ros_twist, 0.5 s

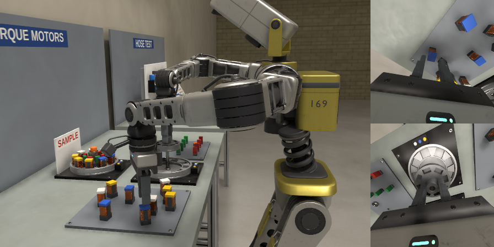R 411 -36 121, 0 0 -100, 12 99 0, 29. L 375 345 74, 0 0 -100, 48 -88 0, 33. Base. Camera 116 1102 422, 19 -96 -21, -98 -19 -2

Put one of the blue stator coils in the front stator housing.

right_twist: {linear: {x: -0.001, y: 0.002, z: -0.013}, angular: {x: 0.01, y: 0.00, z: 0.00}}
right_gripper: {position: 0.019}
left_twist: {linear: {x: 0.001, y: 0.002, z: -0.044}, angular: {x: 0.00, y: 0.00, z: 0.02}}
left_gripper: {position: 0.033}
cmd_vel: {linear: {x: 0.000, y: 0.000}, angular: {z: 0.000}}
